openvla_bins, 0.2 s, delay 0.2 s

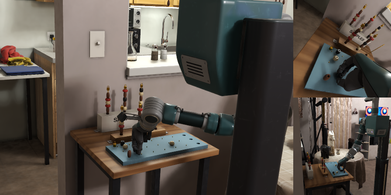R -32 196 1328, -6 95 31, -26 -31 91, 10, tips 15 34 125, 24 58 126, 6 59 126, -10 40 65, -21 39 59. Base. Camera 574, 5 -96 -26

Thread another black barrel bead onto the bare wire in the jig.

130 114 126 128 128 128 0 128 128 128 128 128 128 128 127 128 128 128 126 128 128 126 128 128 128
